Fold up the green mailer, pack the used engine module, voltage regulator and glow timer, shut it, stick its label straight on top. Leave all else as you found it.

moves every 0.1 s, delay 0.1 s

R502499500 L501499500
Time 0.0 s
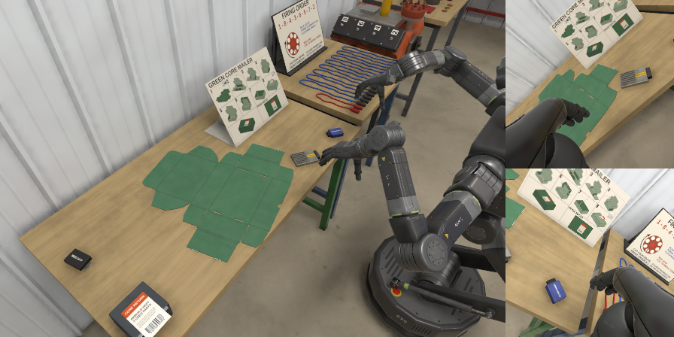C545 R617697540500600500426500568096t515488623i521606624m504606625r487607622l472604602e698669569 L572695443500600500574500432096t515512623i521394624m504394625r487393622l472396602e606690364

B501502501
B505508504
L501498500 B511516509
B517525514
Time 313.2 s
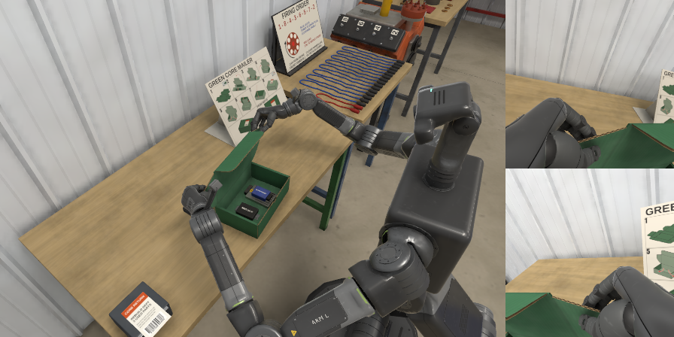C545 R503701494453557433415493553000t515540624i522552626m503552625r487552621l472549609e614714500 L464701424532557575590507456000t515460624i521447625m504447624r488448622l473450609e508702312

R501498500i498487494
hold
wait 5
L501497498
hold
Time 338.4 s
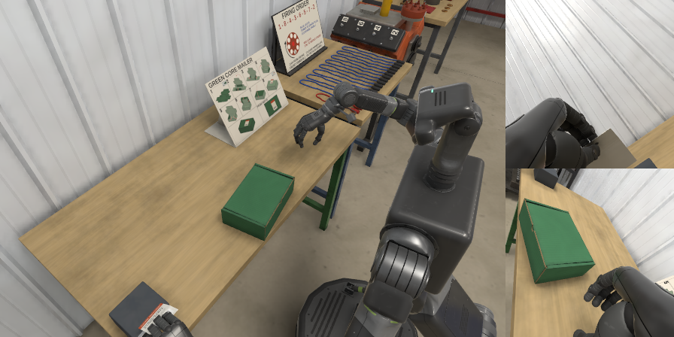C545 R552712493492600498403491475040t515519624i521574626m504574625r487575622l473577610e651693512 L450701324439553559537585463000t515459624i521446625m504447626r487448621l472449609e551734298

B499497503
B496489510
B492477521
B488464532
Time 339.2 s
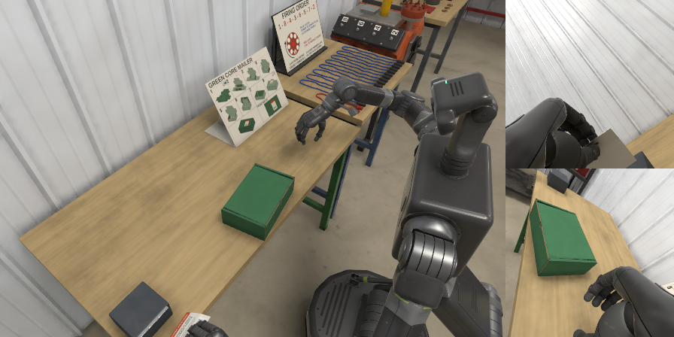C545 R555712501492600497409491460040t515519624i521574626m504574625r487575622l473577610e649693536 L481701318431553549543585469000t515458624i521446625m504447626r487448621l472449609e586734308

B481437557
B482439555
B483445549
B485453542
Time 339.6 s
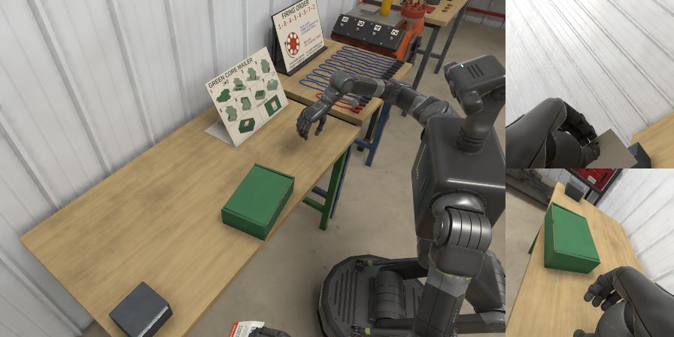C545 R556712508493600495416491446040t515519624i521574626m504574625r487575622l473577610e643693558 L513701316424553537547585476000t515458624i521446625m504447626r487448621l472449609e617734323

B488464532
B491475523
B495487512
hold
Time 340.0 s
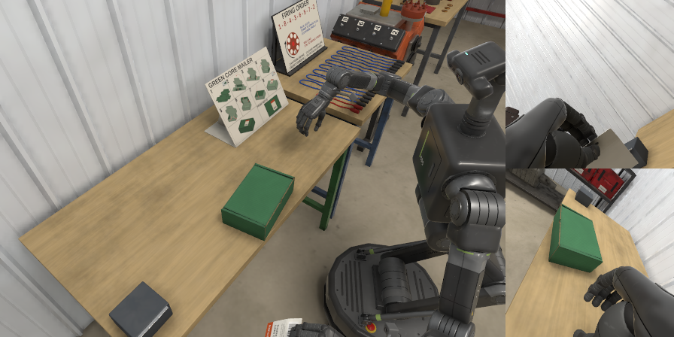C545 R557712512493600495420491440040t515519624i521574626m504574625r487575622l473577610e640693567 L527701317421553531549585480000t515458624i521446625m504447626r487448621l472449609e631734331

hold
hold
hold
hold
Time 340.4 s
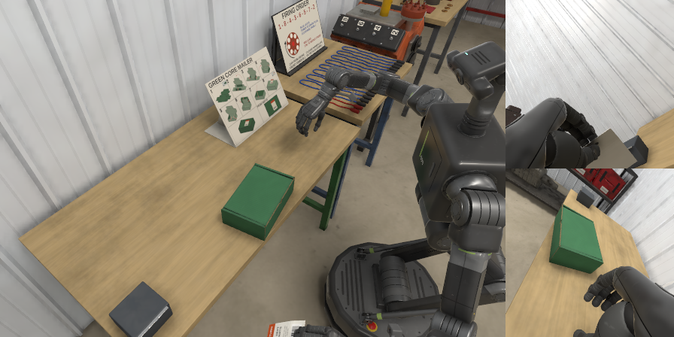C545 R556712511493600495420492440040t515519624i521574626m504574625r487575622l473577610e640693567 L526701316421553532549585480000t515458624i521446625m504447626r487448621l472449609e630734331

R491498495500498500500 L498498523500501500500
R480496487500496500500 L495498543501502500500
R474495483501495499500 L493499554501502499500
R475495484501495499500 L493498555501502499500
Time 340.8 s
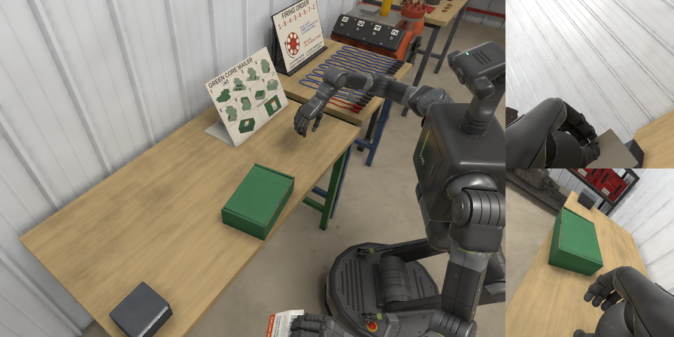C545 R550711507494600495423492437040t515519624i521574626m504574625r487575622l473577610e630696563 L525701330422553534549585480000t515458624i521446625m504447626r487448621l472449609e631737335

R476495484501494500500 L495498555501503500500
R476495483501494500500 L496498554501503500500
R476495483501495500500 L495498553501503500500
R476494484501495499500 L494497554
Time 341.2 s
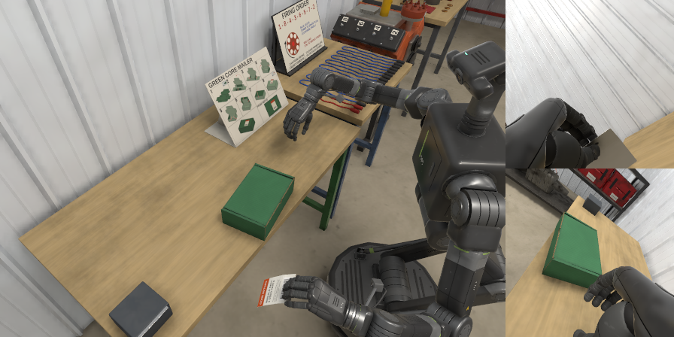C545 R541709501495600496428494431040t515519624i521574626m504574625r487575622l473577610e616698556 L523700350424553537549585479000t515459624i521446625m504447626r487448621l472449609e631740340

R476494484501495500500 L495497555501502500500
R477495484500495500500 L495498554501503500500e487509523
R477495484500495500500 L495498553501503500500e485510527
R476495484501495500500 L495498554501503500500e484509531
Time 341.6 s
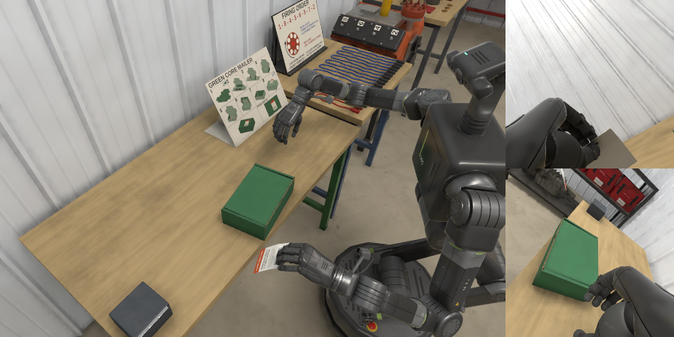C545 R532708495497600496433495426040t515519624i521574626m504574625r487575622l473577610e605697549 L520700373425553540548585478000t515459624i521446625m504447626r487448621l472449609e626744349

R477494484501495500500 L496498553501503500500e484508533
R477495483501495500500 L496498553e484507536
R477495483501495500500 L496497554501502500500e485504530
R477494484501495500500 L495496554501503500500e486501522
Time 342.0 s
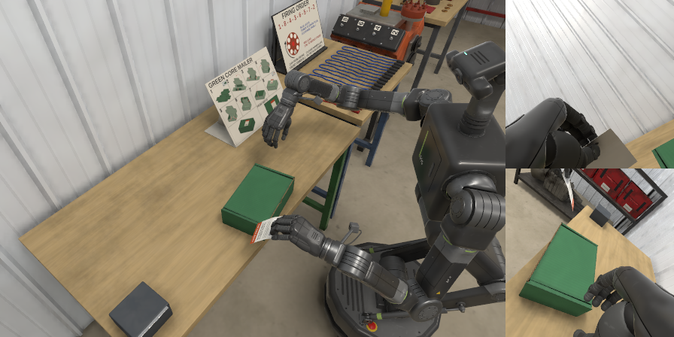C545 R520706487498600498439497421040t515519624i521574626m504574625r487575622l473577610e595694540 L517699398427553543548585478000t515459624i521446625m504447626r487448621l472449609e620747362

R477493484500495500500 L496497553501503499500e485498515
R477494483501495500500 L496498553501503499500e484497510
R477495483501495500500 L496498553e482495509
R476494483501495500500 L495498554501502500500t499497499m500501500e480494510
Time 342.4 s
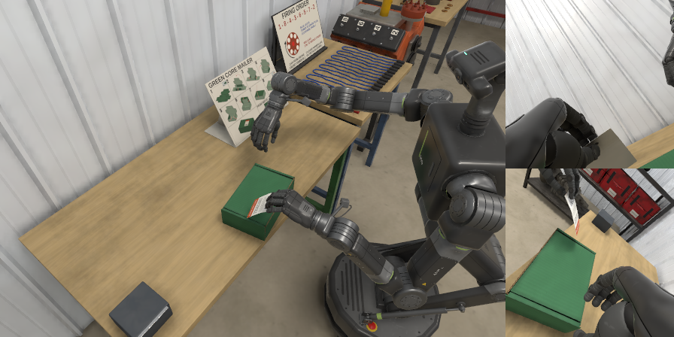C545 R512704481499600498444498417040t515519624i521574626m504574625r487575622l473577610e586688529 L515699417429553546548585477000t515459624i521446625m504447626r487448621l472449609e613745368

R477494484501495500500 L496498553501503500500e479493513
R477494484501495500500 L496498552501503500500e478493515
R477494483500495500500 L496498552501503500500e477491516
R479495484500495500500 L496498549e478490516
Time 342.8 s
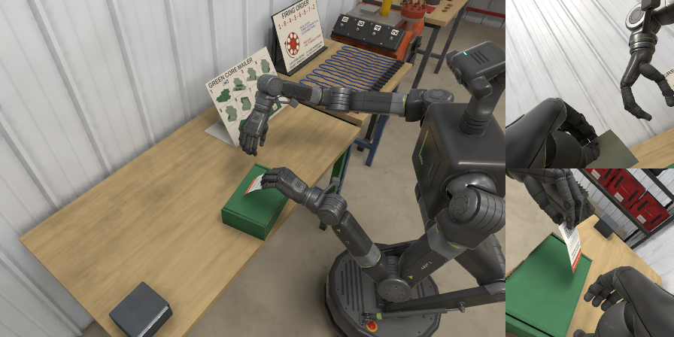C545 R501702474500600499451499413040t515519624i521574626m504574625r487575622l473577610e578680516 L512699440431553549548585476000t515459624i520446625m504447626r487448621l472449609e604742374

R487496490 L498498532e486492511
R496498496 L500498512500501500500e494497504
Le498499499
hold
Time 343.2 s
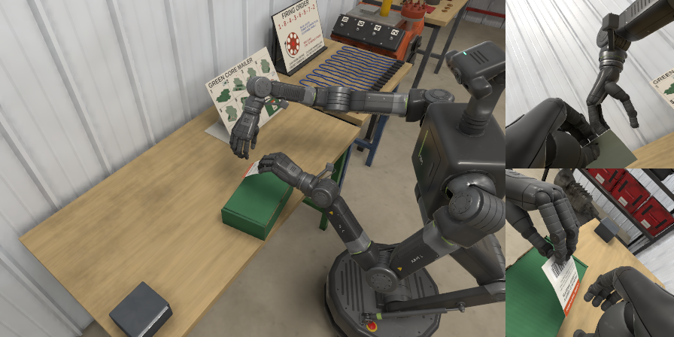C545 R497701471500600499454499411040t515519624i521574626m504574625r487575622l473577610e576676511 L511698451432553551547585476000t515459624i520446625m504447626r487448621l472449609e600741377

L501499499
hold
L501500498
hold
